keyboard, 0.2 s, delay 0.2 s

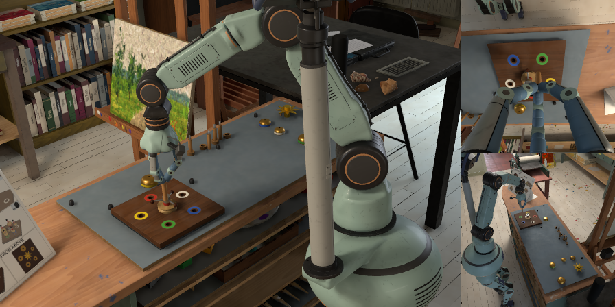R -201 809 1325, 0 100 2, -98 0 -19, 2, tips 0 -9 146, 8 4 147, -8 4 147. Base. Camera 1877, -2 49 87, 100 3 0

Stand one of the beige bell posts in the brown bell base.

> f23 s1 x2
